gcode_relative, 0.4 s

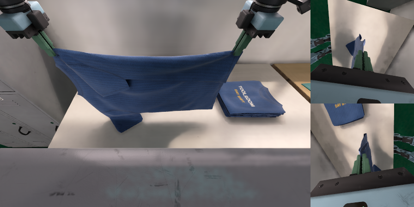R 486 -280 1219, 9 0 -100, -100 1 -9, 4. L 485 354 1218, 9 -1 -100, 100 0 9, 4. Base. Head 0 52. Camera 92 0 1432, 62 0 -79, 0 -100 0

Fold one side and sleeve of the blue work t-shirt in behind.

T1 G91 G1 X37.3 Y-0.9 Z-30.2 A0.3 B-1.8 C0.0 S2.4
T2 G91 G1 X37.6 Y0.0 Z-30.0 A0.0 B-1.7 C0.0 S0.0
